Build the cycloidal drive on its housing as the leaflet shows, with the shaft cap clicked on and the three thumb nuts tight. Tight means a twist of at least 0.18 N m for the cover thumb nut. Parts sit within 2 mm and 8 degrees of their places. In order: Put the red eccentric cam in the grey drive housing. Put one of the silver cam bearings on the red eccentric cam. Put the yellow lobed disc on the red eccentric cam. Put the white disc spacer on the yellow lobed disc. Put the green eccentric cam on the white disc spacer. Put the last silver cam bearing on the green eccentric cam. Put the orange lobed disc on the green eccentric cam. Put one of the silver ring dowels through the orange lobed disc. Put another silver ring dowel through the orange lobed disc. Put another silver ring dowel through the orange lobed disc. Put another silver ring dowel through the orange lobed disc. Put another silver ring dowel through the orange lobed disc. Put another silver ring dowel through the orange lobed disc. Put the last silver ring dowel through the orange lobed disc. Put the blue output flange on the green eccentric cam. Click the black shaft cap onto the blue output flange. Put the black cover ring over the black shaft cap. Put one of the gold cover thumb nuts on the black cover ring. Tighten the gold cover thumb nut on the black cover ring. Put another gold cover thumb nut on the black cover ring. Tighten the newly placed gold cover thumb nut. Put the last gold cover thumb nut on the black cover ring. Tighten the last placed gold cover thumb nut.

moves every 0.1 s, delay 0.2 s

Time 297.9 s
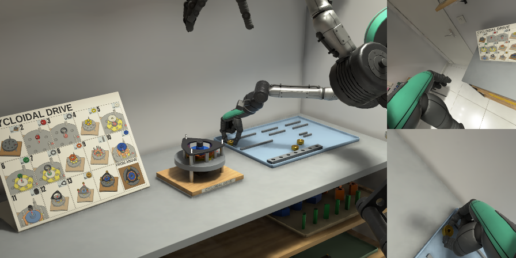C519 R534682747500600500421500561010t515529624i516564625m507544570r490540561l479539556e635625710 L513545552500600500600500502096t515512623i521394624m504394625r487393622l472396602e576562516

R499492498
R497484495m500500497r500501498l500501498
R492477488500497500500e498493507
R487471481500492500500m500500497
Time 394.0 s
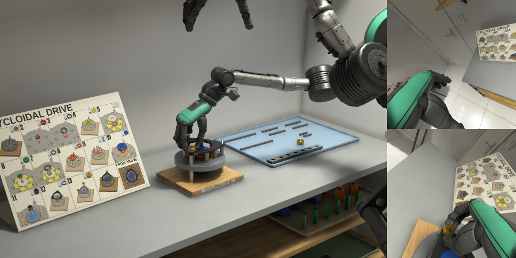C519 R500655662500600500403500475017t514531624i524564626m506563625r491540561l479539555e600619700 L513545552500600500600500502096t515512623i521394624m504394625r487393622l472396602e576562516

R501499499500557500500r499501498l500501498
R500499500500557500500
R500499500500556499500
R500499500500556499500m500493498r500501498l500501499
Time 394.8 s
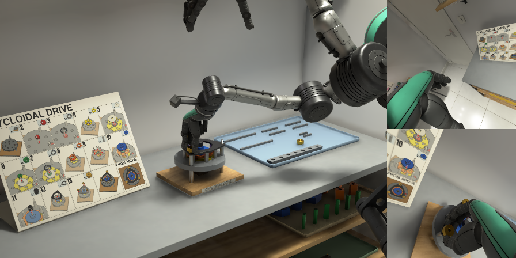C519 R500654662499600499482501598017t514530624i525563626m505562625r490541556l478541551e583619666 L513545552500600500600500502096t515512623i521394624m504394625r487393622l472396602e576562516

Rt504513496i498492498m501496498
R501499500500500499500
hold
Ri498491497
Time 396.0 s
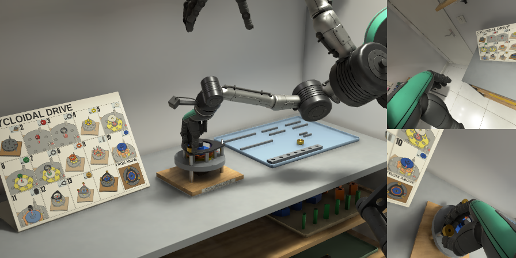C519 R500655662501600500445500584023t516527625i525566626m506565625r490543555l478542550e591624680 L513545552500600500600500502096t515512623i521394624m504394625r487393622l472396602e576562516

R500499500500443500500i499502500r500498507l501498506
R500499501500443500500t499500500l500499503
R500499501499443500500i500499499r500499503l501498504
R499499502499445500500r500500502l501498503
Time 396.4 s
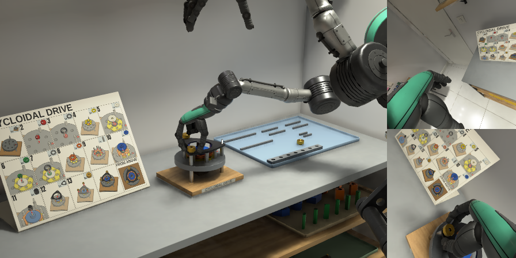C519 R500655662501600501401501515030t516524625i524570626m506569625r490541560l478540555e600621697 L513545552500600500600500502096t515512623i521394624m504394625r487393622l472396602e576562516

R498498502499446500500r500500502
R498499501499446500500l500500502
R498499500499446500500r500500502
R498499500499446500500r500500502
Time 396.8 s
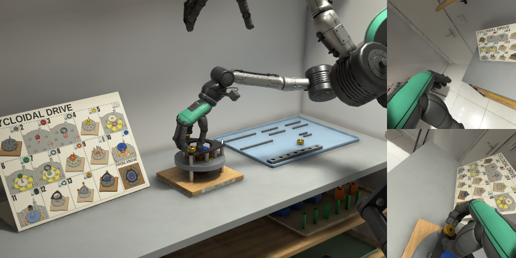C519 R500655662501600501421502438029t515524625i524569625m506569625r490541564l479538558e596614700 L513545553500600500600500502096t515512623i521394624m504394625r487393622l472396602e576562516

R499499500499450500500l500500501
R500499499499468500500
R500498499
R501499500500498500500
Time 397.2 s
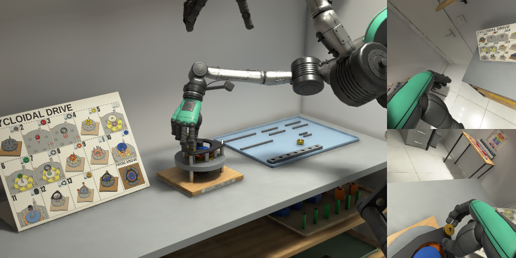C519 R499655662500600500483500401029t515524625i524569625m506569625r490541566l479539559e582606689 L513545552500600500600500502096t515512623i521394624m504394625r487393622l472396602e576562516

hold
hold
R500500500500502500500t500504500i500498500m500497500
R499500500500503500500t500506500i500496500m500495500
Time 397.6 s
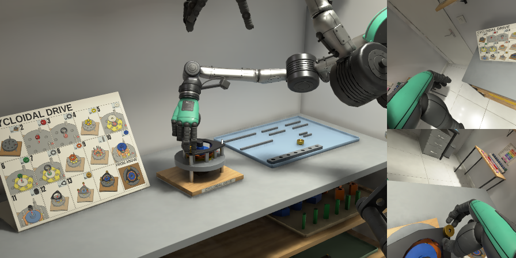C519 R500654662500600500488500401029t515524625i524569625m506569625r490541566l479539560e581605689 L513545553500600500600500502096t515512623i521394624m504394625r487393622l472396602e576562516

Rt500506500m500495500
R501499500500502500500t500506500i500496500m500495500
R501499500500504500500t500500499i500496500m500495500
R500500500500509500500t500502499i499500500m500499499
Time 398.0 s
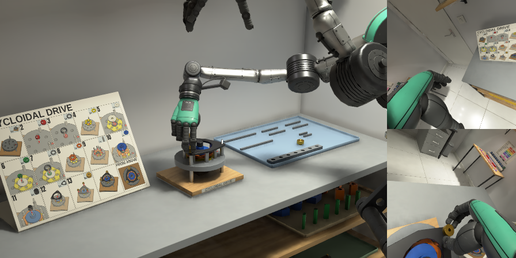C519 R499654662500600500485500401021t515529625i524566625m506565625r490541566l479539560e582606690 L513545552500600500600500502096t515512623i521394624m504394625r487393622l472396602e576562516

R500500500500527500500t501509497i499498499m500497498r500500499l500501499
R501500501500545500500t502517496i499496499m500495498r500500497l501500497
R503499500499553500500t503520494i499492497m499493497
R502499499499554501500t503518495m499492497r500500497l501501497
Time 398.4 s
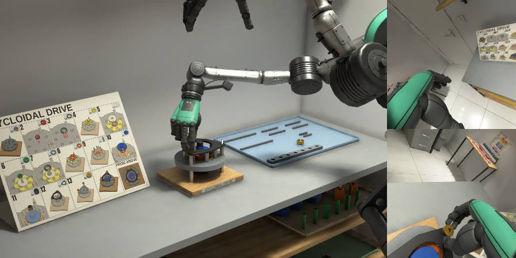C519 R499655662501600500458501409019t514530624i524565625m506563625r490541565l478539559e591612697 L513545552500600500600500502096t515512623i521394624m504394625r487393622l472396602e576562516

R501499498499553501500t504516495i498491497r500500497l501501497
R501499498499553500500
R501499498499554500500r500500497l500500498
R500499498500556500500
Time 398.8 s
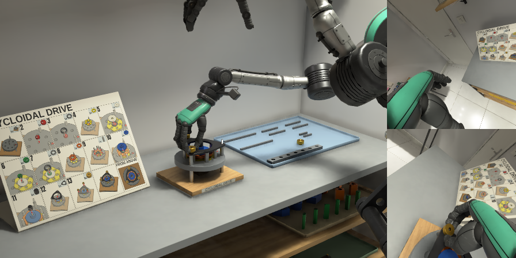C519 R500655662500600500406500466017t514532624i524565625m506563625r491541561l479540555e600617701 L513545553500600500600500502096t515512623i521394624m504394625r487393622l472396602e576562516

R500499499500557500500r499500497l500500498
R500499499500557500500
R499499499501556499500
R499499499501556499500r500501498l500501499
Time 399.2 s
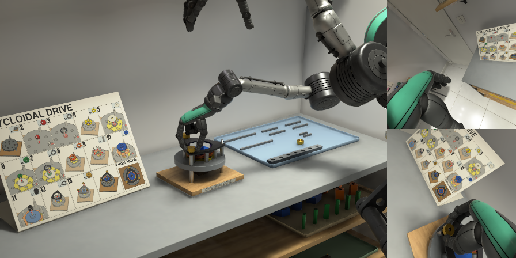C519 R500655662500600498411501545017t515532624i523565625m506563625r490540559l479540553e595623689 L513545553500600500600500502096t515512623i521394624m504394625r487393622l472396602e576562516

R499499500500557499500
R499499500500556499500
R500499499501538499500m500494498r500502499l500501499
R500499499502516499500
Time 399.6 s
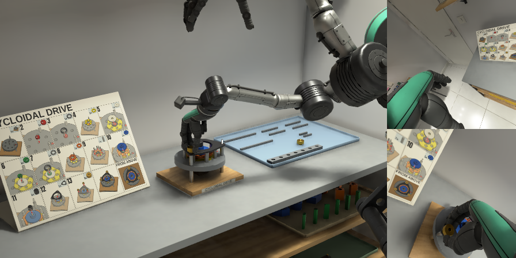C519 R500655662499600498473502596017t514531624i523564625m506562625r490541557l478541552e583620668 L513545552500600500600500502096t515512623i521394624m504394625r487393622l472396602e576562516

hold
Rt503516495i499493498
Rt503514496i499494499m500495498
R500499501500497500500t501506498i500497499m500498499e500499506
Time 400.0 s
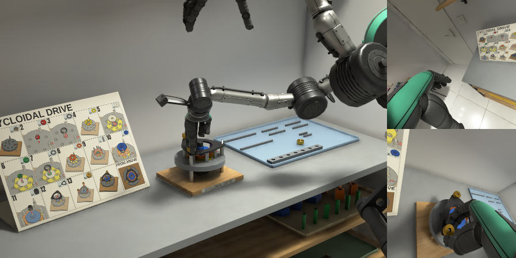C519 R500655661500600500496500600017t514531624i523564625m506562625r490543556l478542551e581617664 L513545552500600500600500502096t515512623i521394624m504394625r487393622l472396602e576562516

R500500501500493500500t500499500i500500499m500501500
R500500501500477500500t500499500i500501500m500501500
R500500501500457500500t500499500i500502500m500502500
R501499501501446500500t500498500i500503500m500502500
